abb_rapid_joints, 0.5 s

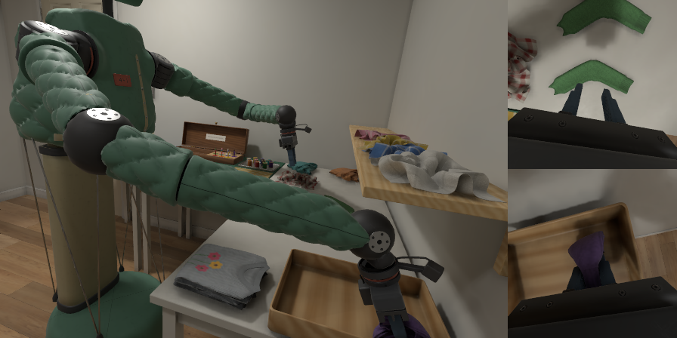R joints 67 30 -79 50 -115 52 23, 1093 -359 806, 44 0 -90, 0 -100 0, 21. L joints 58 58 -66 114 -119 84 53, 744 313 954, 26 0 -97, 0 -100 0, 36. Torso joints 752. Base. Camera 931 -849 1213, -29 92 -25, 94 32 8
T_ROB_R: MoveAbsJ [67.4,30.3,-78.6,49.5,-115.0,52.4,23.2], vmax, fine, tool0;
T_ROB_R: g_MoveTo 21.3;
T_ROB_L: MoveAbsJ [57.6,58.2,-65.9,114.3,-119.2,83.5,52.6], vmax, fine, tool0;
T_ROB_L: g_MoveTo 36.2;
Set_torso [752.4];
Set_base [0.0,0.0,0.0];

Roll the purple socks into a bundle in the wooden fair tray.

T_ROB_R: MoveAbsJ [67.1,29.9,-78.6,48.8,-114.9,51.9,22.9], vmax, fine, tool0;
T_ROB_R: g_MoveTo 20.6;
